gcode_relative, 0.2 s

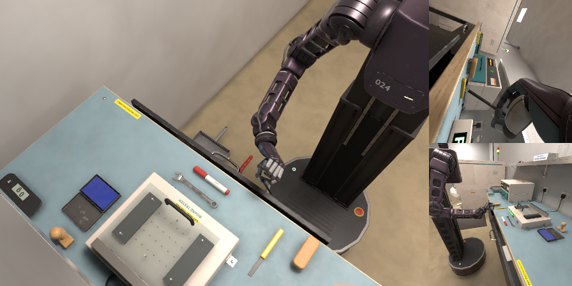R 391 -149 984, 96 14 -24, 0 87 50, 0, tips 15 29 90, 17 42 91, 5 37 56, -8 35 50, -18 34 46. Camera 752 -8 1867, -37 -33 -87, -63 78 -2

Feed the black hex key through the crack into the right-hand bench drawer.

G91 G1 X-0.1 Y0.3 Z-6.0
